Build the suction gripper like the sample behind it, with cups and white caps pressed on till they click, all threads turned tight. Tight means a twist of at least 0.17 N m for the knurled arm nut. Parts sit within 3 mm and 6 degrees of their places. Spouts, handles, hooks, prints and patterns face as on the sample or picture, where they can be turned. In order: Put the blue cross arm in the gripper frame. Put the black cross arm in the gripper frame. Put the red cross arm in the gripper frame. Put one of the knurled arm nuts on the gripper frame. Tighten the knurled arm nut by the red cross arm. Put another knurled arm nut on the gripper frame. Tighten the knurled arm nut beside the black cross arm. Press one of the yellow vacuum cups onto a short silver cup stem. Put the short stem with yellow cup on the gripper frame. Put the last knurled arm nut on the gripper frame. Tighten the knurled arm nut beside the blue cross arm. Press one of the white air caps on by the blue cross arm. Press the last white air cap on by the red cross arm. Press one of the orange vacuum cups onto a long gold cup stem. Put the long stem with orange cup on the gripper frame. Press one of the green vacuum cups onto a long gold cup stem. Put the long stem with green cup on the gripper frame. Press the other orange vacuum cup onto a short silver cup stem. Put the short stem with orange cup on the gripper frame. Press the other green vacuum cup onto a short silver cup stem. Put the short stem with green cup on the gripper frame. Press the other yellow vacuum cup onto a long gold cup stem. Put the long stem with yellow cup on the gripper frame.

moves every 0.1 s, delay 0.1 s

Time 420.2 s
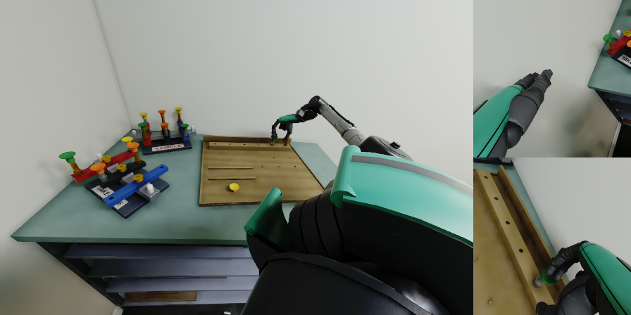C535 R565591422496600505432493573040t515518624i523573624m506573623r490540566l478539559e587552322 L416534248499600500582501443029t555396574i527357597m504346602r482355597l461379588e405520163 E445531

Ri501503502m500504503
Ri502504502m500505503
R505520500m500506504 Ll500501501
R503510500i502505502 Ll499498497
R500500501i502505502m500506504
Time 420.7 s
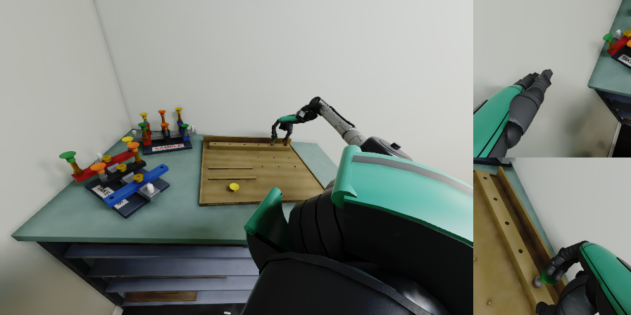C535 R565591422495600506432493573040t515518624i523574625m506574624r490540566l478539559e588552322 L416534248499600500582501443029t555396574i527357597m504346602r482355597l461380589e405520163 E445531

R497496503m500505503
R495494505
R489496510i499498499
R485499514m500499499 Ll500498497
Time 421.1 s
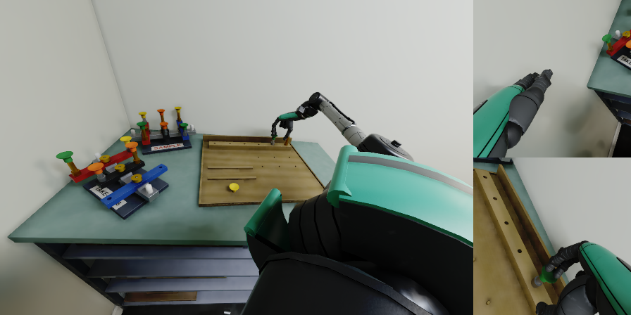C536 R564589422498600502432497573045t515518624i525578626m506579628r490540566l478539559e585550323 L416534248499600499582500443029t555396574i527357597m504346602r482355597l460379588e405520161 E445532

R489504510i499498499m500497498
R497508503m500497498
R502509500i500499500m500498499
R502506500
